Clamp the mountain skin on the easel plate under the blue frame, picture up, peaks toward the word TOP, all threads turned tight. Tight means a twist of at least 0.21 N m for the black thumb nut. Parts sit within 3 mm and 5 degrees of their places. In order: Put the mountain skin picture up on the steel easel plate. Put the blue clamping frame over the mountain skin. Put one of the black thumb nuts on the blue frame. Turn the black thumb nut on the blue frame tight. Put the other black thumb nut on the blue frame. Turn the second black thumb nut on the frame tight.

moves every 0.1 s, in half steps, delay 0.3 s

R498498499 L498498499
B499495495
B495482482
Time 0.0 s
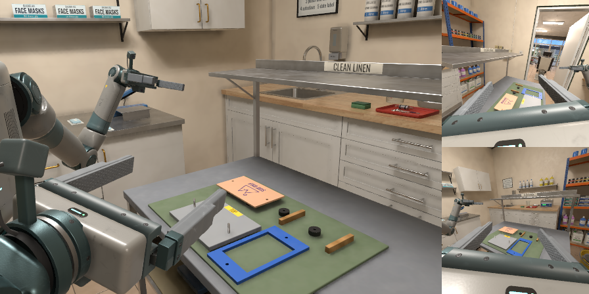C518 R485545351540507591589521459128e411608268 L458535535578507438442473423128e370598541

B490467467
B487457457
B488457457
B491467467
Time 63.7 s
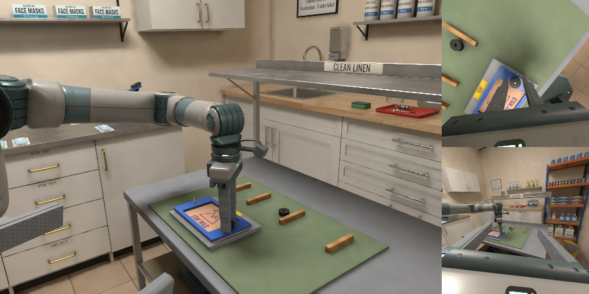C518 R475546314552507585582521447128e390608243 L503612434500600499486499401041e457550505

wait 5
L498500499
hold
hold
L497498501500534500460
L499498502500572500500
L497498501500612500500
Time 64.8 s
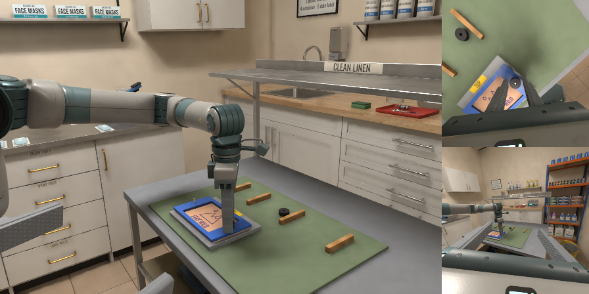C518 R475546314552507585582521447128e390608243 L503613433500600500489499401041e458551505

L497498501498634499500e504480500
L497498501498646499500
L497498501498652499500
L499498502498652499500
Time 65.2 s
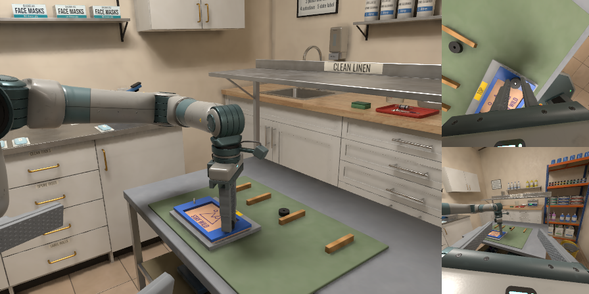C518 R475546314552507585582521447128e390608243 L503613434500600500453500412029e458549505

L499498502498654499500
L499498502498654499500
L499498502500652500500
L499498502500642500500
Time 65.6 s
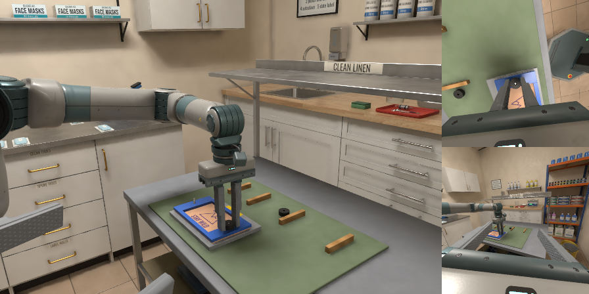C518 R475546314552507585582521447128e390608242 L503613434500600500404500474029e458547506

L499498502500630500500
L500498500500610500500
L500498500498592499500
L500498500498580499500e504486498
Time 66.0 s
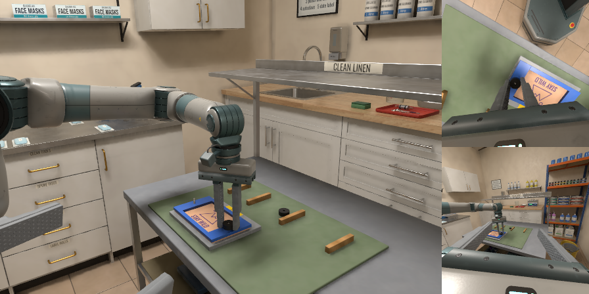C518 R475546314552507585582521447128e391608242 L503613434500600500414500552029e458545506

L500496500498574499500
L500496500498574499500
L500496500498572499500
L500496500499574497500
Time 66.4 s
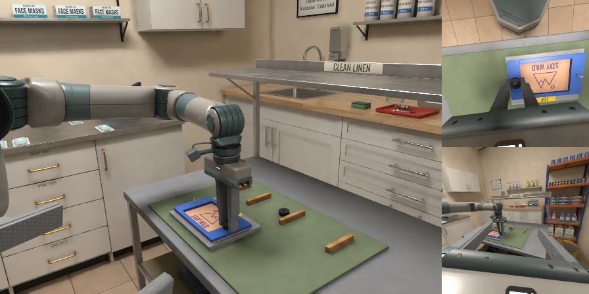C518 R475546314552507585582521447128e391608242 L503613434499600500455500589029e458544506

L500496500499570497500
L500496500499560497500
L498498499500544500500
L497498501500534500500
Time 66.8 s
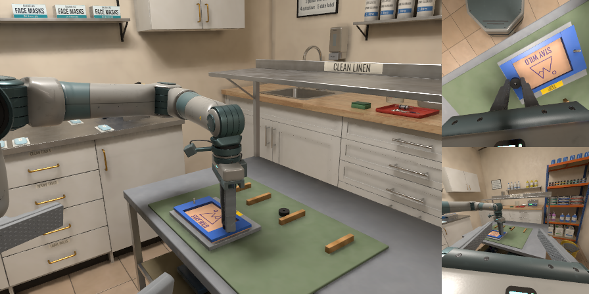C518 R475546314552507585582521447128e390608242 L503613434500600500492500600030e458543506

L497498501500528500500
L497498501500528500500
L497498501500526500500
L497498501500526500500
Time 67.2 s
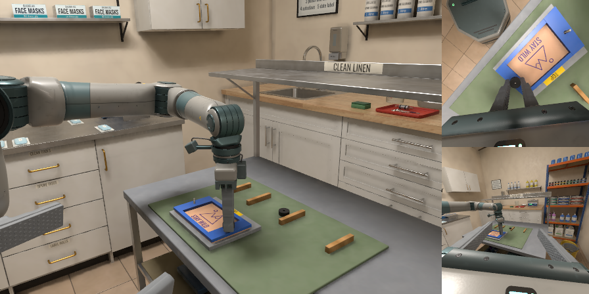C518 R475546314552507585582521447128e390608242 L503613434500600500512500599029e458543506

L497498501500496500500
hold
hold
hold
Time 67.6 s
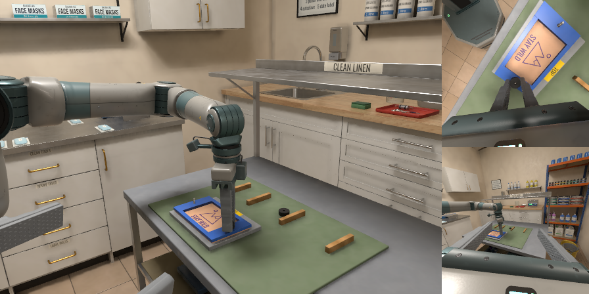C518 R475546314552507585582521447128e390608242 L503613434500600500524500597029e458542506

hold
L497498501500496500518
hold
L499498502500498500500
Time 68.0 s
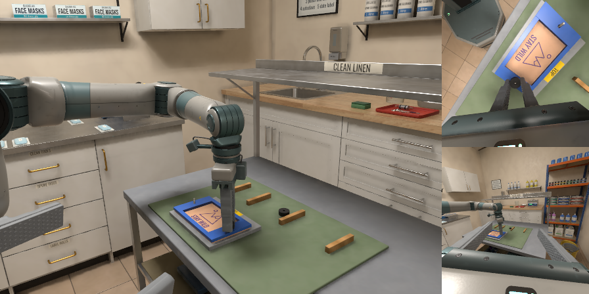C518 R475546314552507585582521447128e390608242 L503613434500600500520500598028e458543506

hold
hold
hold
hold
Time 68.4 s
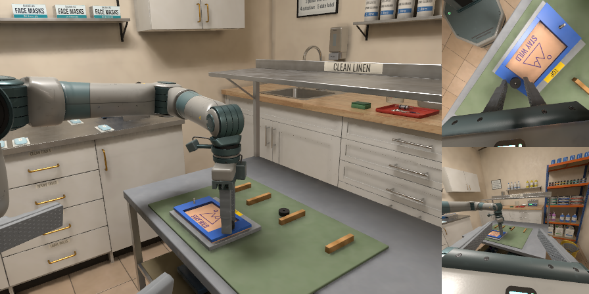C518 R475546314552507585582521447128e390608242 L503613434500600500518500598046e458543506

L497492501
L499484502499498497500
L504472505500490496500
L513464510501474491500
L532466521500446481500
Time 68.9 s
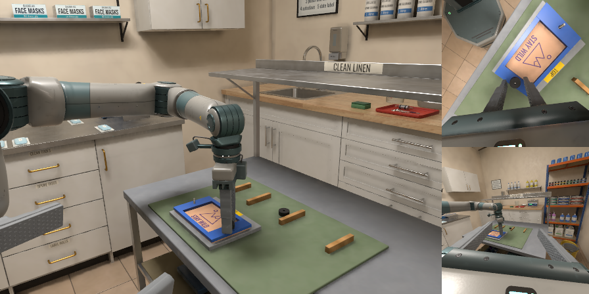C518 R475546314552507585582521447128e390608242 L503612434500600500518500598046e458542506

L548474533497418470504
L563482542492394463500
L571484549484380456500
L577482550477372456500
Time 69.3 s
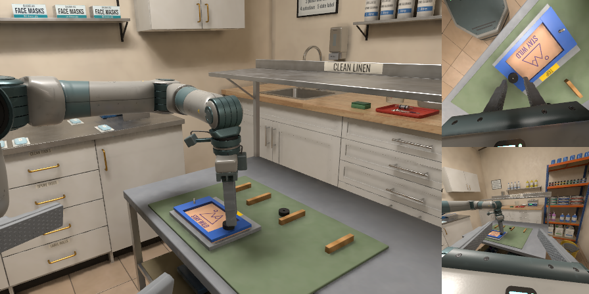C518 R475546314552507585582521447128e390608242 L509607437511599501488500599050e457540508

L576482552471370459500
L574484551464372467500
L570488551459374476500
L569492552455374483500e491524504
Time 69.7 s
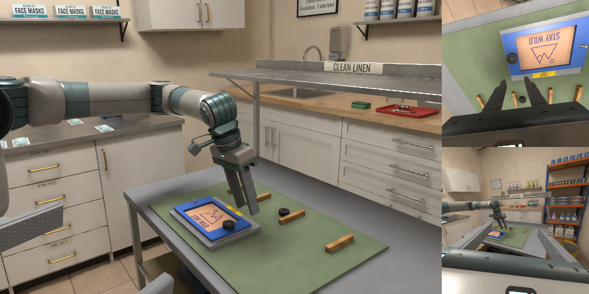C518 R475546314552507585582521447128e390608242 L521605445531595504430520569050e453543512

L567496551453374489500
L564500549452376490500
L561502545454384491500
L551504539460402493500
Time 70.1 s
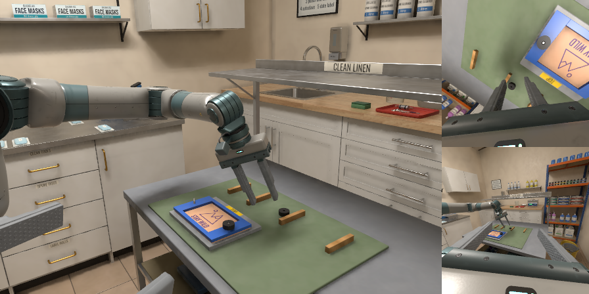C518 R475546314552507585582521447128e390608243 L532604453536593505407536503050e451547513

L540504531469424493500
L524504519481452496500
L510504511
L502500504497490498500
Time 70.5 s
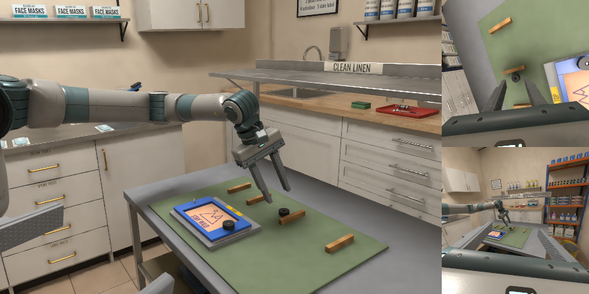C518 R475546314552507585582521447128e390608243 L540605459537593505421534448050e452551511

hold
hold
hold
L499500502500500504500
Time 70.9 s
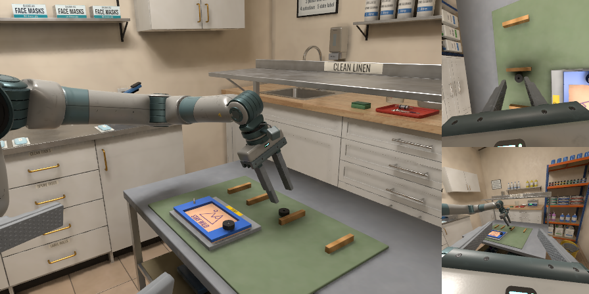C518 R475546314552507585582521447128e390608243 L541605459537593505426533442050e452552511

L499502502499500509500
L502506501498500522500
L503512502496500535500
L504522500494500545500
L504532500492500549500
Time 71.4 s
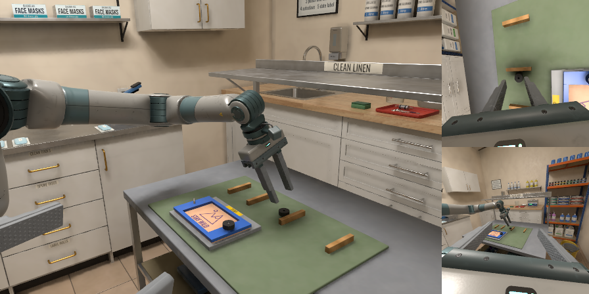C518 R475546314552507585582521447128e390608243 L541606460533594505424530442050e453552509

L503544499493500543500
L500550500494500534500
L499552502498500520500
L497548501
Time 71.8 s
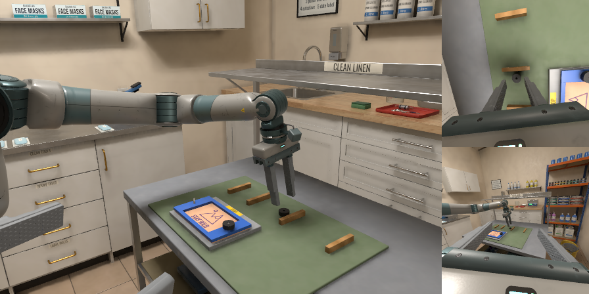C518 R475546314552507585582521447128e390608243 L543611460506600501419506441050e462550500

L497534501
L497520501
hold
L499504502500500500500
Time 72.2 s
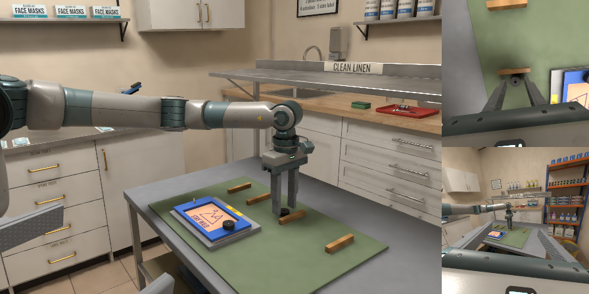C518 R475546314552507585582521447128e390608243 L543618460500600500419500441050e465553495

L499500502
hold
hold
L497498501500500500460
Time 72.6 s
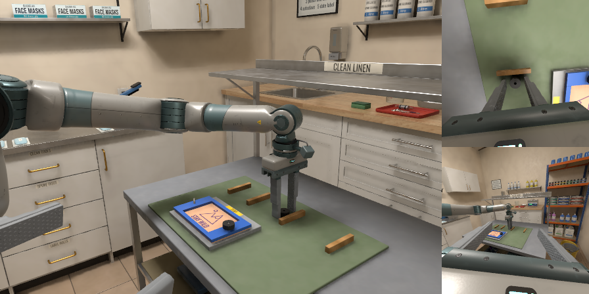C518 R475546314552507585582521447128e390608243 L543620460500600500419500441050e465554494

L497498501500500500460
L497498501500500500464
hold
hold
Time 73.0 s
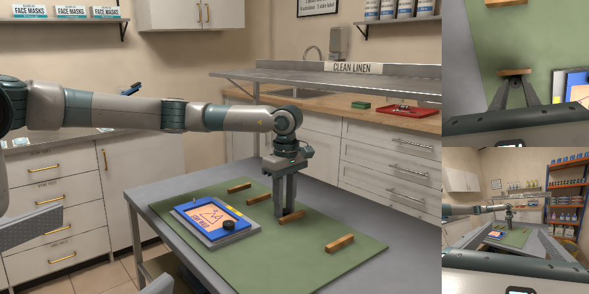C518 R475546314552507585582521447128e390608243 L543620460500600500419500441029e465554494

hold
L497492501
L497482501
L492456502500492496500
L484432504501480491500
L464412509501456479500
L442410512500430468500
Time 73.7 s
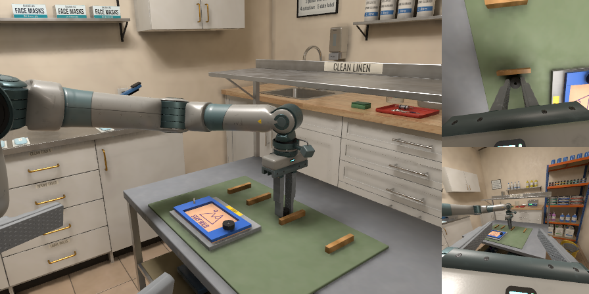C518 R475546314552507585582521447128e390608243 L542616460501600500420501440029e465553495

L422428519496408460500e415510596
L412450520489396456500e406526593
L403474522481388461500
L396490522474382466500
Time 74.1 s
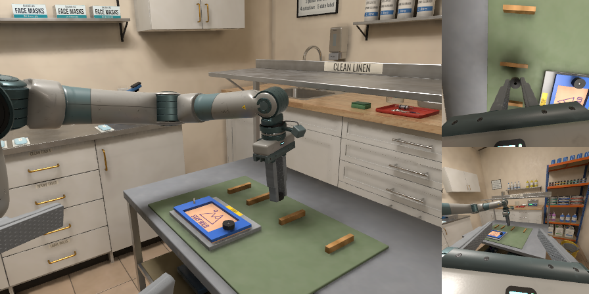C518 R475546314552507585582521447128e390608243 L536604461514599503442511419029e456550507

L387498522468378476500
L381500521462376485500
L378498521459376494500
L377498520459374503500
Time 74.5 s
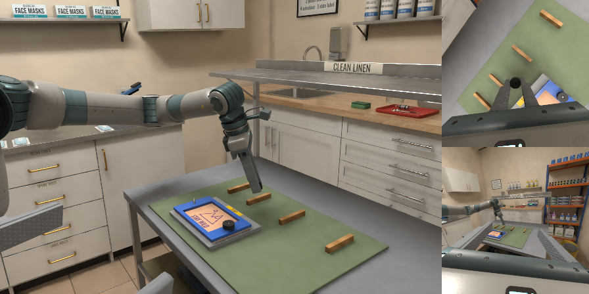C518 R475546314552507585582521447128e390608242 L518601465532594507511503401029e441555520

L372500520460374516500
L369504518463372532500e458500524
L374508516468380539500e466486522
L387510515476392541500e473470521
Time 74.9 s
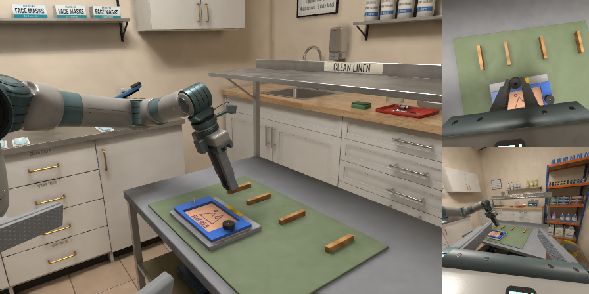C518 R475546314552507585582521447128e391608242 L499601468527596506571485431029e429558526

L414512512484418535500e476470521
L442516508490446524500e487478511
L468520502494470515500
L486524501
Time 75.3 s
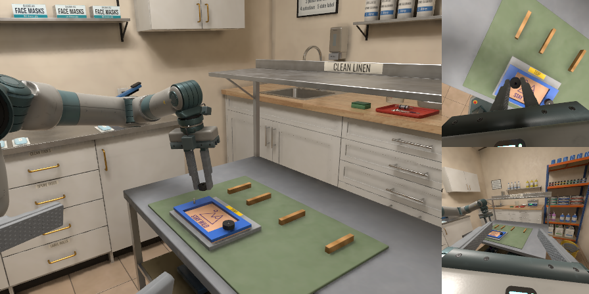C518 R475546314552507585582521447128e391608242 L483603470507600502597494477029e423555530

L493520500
L497516501
hold
hold
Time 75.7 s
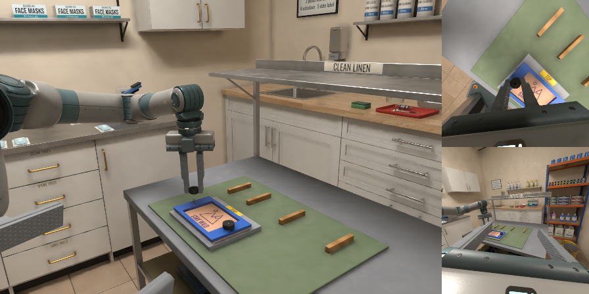C518 R475546314552507585582521447128e391608242 L479607471500600500600500490029e422554531

hold
hold
hold
hold
L497498498
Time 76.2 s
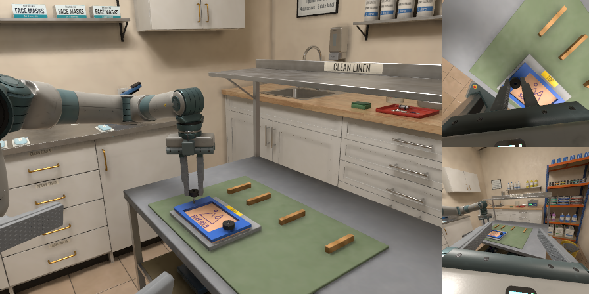C518 R475546314552507585582521447128e391608242 L479607471500600500600500490029e421555531

hold
hold
L498498499
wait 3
L498502499
L498504499500496500500
L498508499500482500500
L498510499500466500500
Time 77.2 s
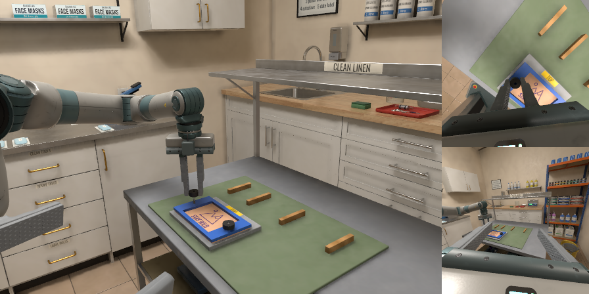C518 R475546314552507585582521447128e391608242 L479607471500600500600500490029e421555531

L498512499500456500500
L498512499500452500500
L498512499501450498500
L498514499500454500500
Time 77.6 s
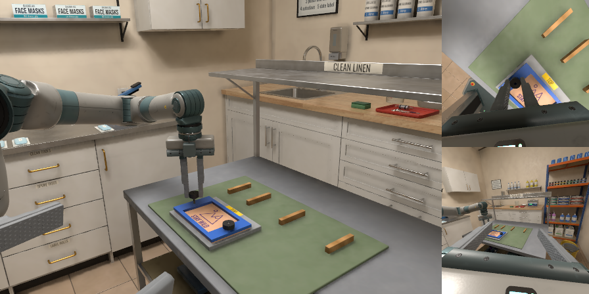C518 R475546314552507585582521447128e391608242 L479609470500600500600500504029e421556531

L498518499500468500500
L498512499500482500500
L498506499
hold
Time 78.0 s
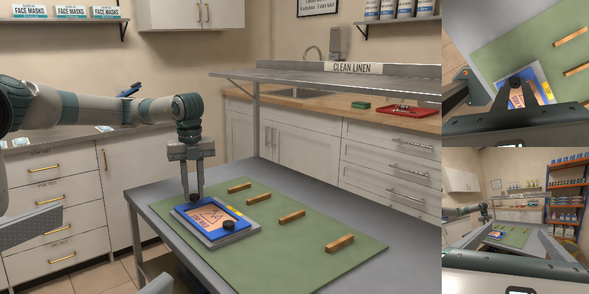C518 R475546314552507585582521447128e391608242 L479612470500600500595500530029e421558531

hold
L498502499500536500500
L498500499500574500500
L498500499500614500500
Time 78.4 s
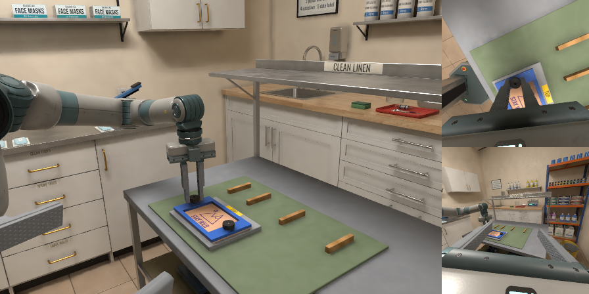C518 R475546314552507585582521447128e391608242 L479612471500600500595500531029e421558531

L498500499500636500500
L498500499500648500500
L498500499500654500500e500488504
L498500499500656500500
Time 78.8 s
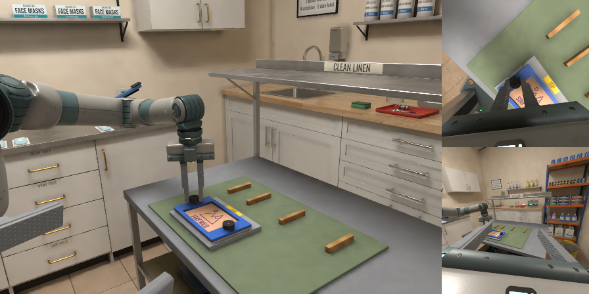C518 R475546314552507585582521447128e391608242 L479612471500600500599500485029e421557531

L498500499500656500500
L498500499500656500500
L498500499500656500500
L498500499500654500500
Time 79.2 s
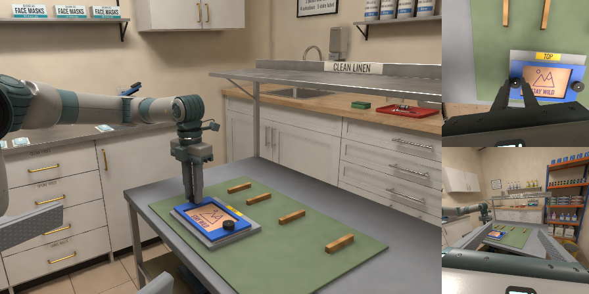C518 R475546314552507585582521447128e391608242 L479612471500600500546500411029e421555531

L498500499500654500500e500486504
L498500499500654500500
L498500499500654500500
L498500499500654500500
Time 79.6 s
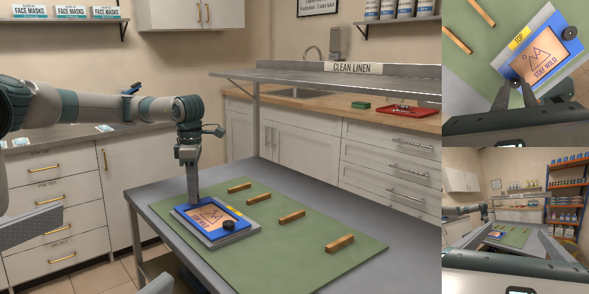C518 R475546314552507585582521447128e391608242 L479612471500600500475500403029e421554531

L498500499500654500500
L498500499500654500500
L498500499500654500500
L498500499500654500500
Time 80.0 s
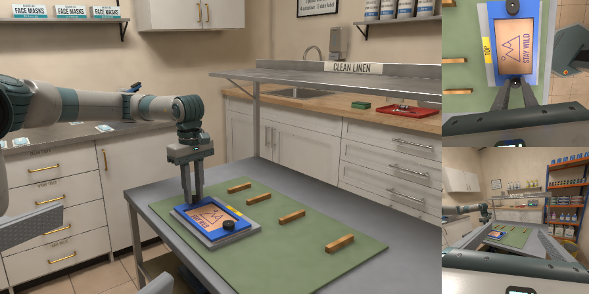C518 R475546314552507585582521447128e390608242 L479612471500600500411500454029e421552532

L498500499500654500500
L498500499500654500500e504486500
L498500499500654500500
L498500499500652500500
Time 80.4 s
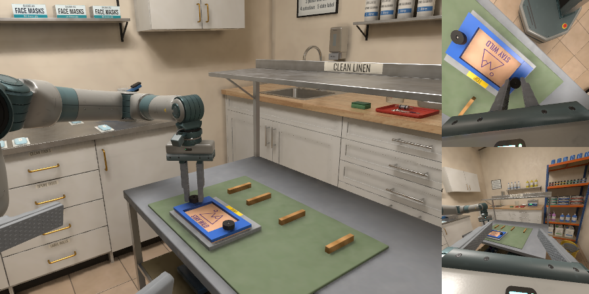C518 R475546314552507585582521447128e390608242 L479612471500600500410500544029e421552532

L498498499500652500500
L498498499500654500500
L498498499500652500500
L498498499500644500500
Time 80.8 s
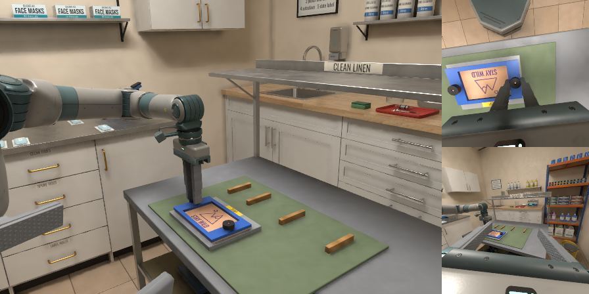C518 R475546314552507585582521447128e391608242 L479612471500600500472500596029e421550532

L498498499500628500500
L498498499500590500500
hold
hold
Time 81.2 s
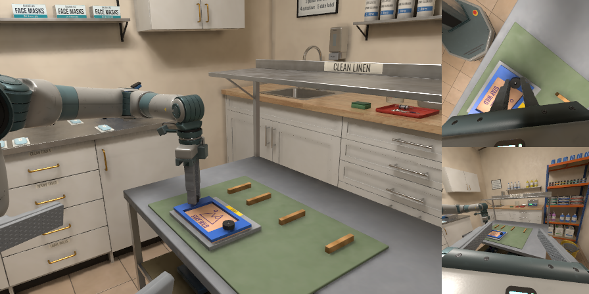C518 R475546314552507585582521447128e391608242 L479612471500600500546500589029e421549533

hold
hold
hold
L498500499500462500512
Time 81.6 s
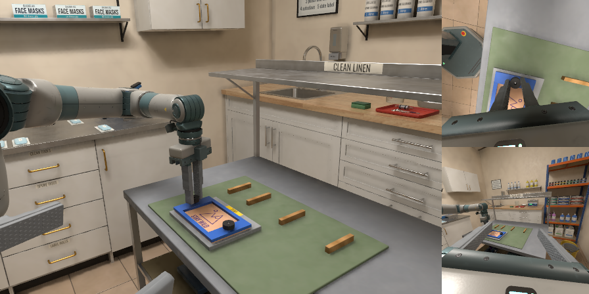C518 R475546314552507585582521447128e391608242 L479612471500600500558500581029e421549533

L498500499500422500500
L498500499500382500500e500504500
L497500501500362500500
L499498502500352500500
L499498502500348500500
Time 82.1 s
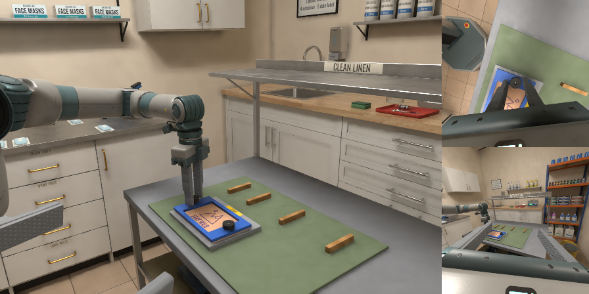C518 R475546314552507585582521447128e391608242 L479612470500600500530500595041e421549532

L500498500500346500500
L498498499500346500500e500504500
L498500499500346500500
L497498501500348500500
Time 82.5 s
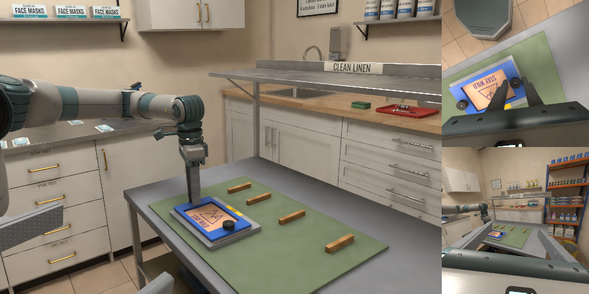C518 R475546314552507585582521447128e391608242 L479612471500600500452500588041e421550532

L497498501500348500500
L497498501500346500500
L498498499500346500500
L498500499500346500500
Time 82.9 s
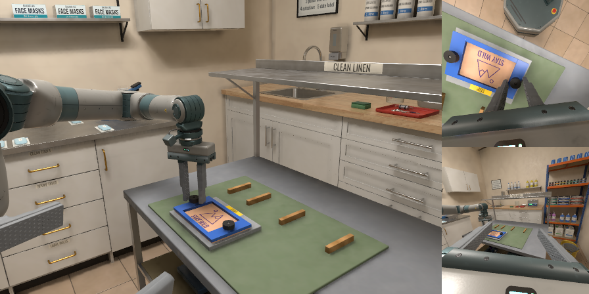C518 R475546314552507585582521447128e391608242 L479612471500600500401500513041e421551532

L498500499501346498500e501506498
L498498499501346498500
L498498499501346498500
L498498499500348500500
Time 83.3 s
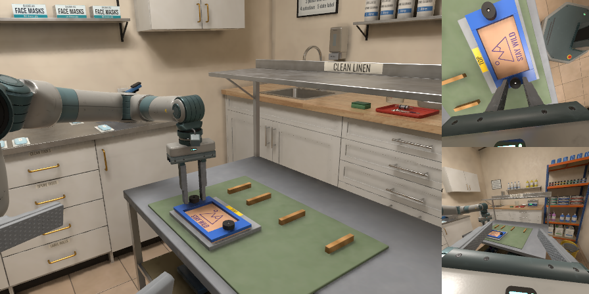C518 R475546314552507585582521447128e391608242 L479612471500600500424500435041e421553532

L497498501500348500500
L497498501500346500500
L498498499498346499500
L498498499498346499500e502504497
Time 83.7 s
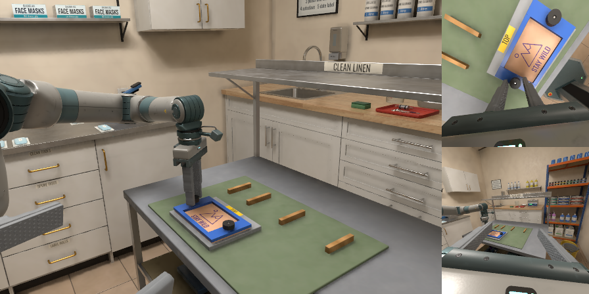C518 R475546314552507585582521447128e390608242 L479612471500600500497500400041e421554531

L498500499500346500500
L499498502500346500500
L500498500500346500500
L497498501500348500500
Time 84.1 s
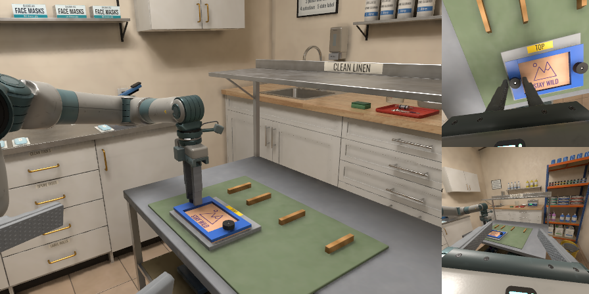C518 R475546314552507585582521447128e390608242 L479612470500600500572500431041e421555531

L497498501500354500500
L497500501500368500500
L498498499500406500500
hold
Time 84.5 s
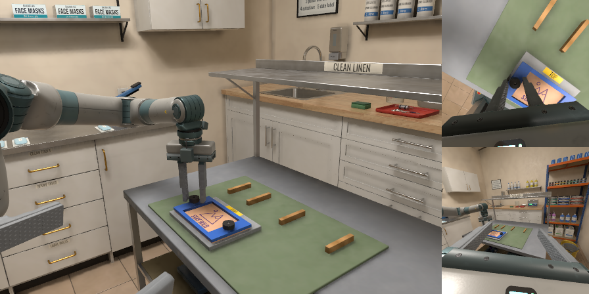C518 R475546314552507585582521447128e391608242 L479612471500600500600500496041e421557531

hold
hold
hold
hold
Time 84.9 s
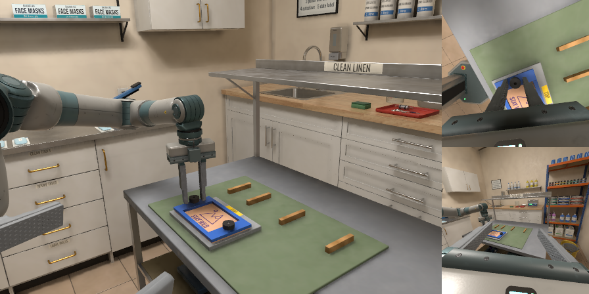C518 R475546314552507585582521447128e391608242 L479612470500600500593500536041e421558531

L497500501500538500483
L497500501500578500500
L499498502500618500500e503486502
L499498502500638500500
L499498502501648498500
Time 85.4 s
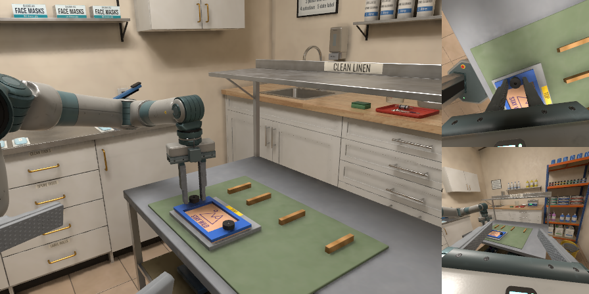C518 R475546314552507585582521447128e391608242 L479612470500600500596500528029e421558531

L500498500501652498493
L500498500501652498504
L500498500500654500500
L500498500500654500500
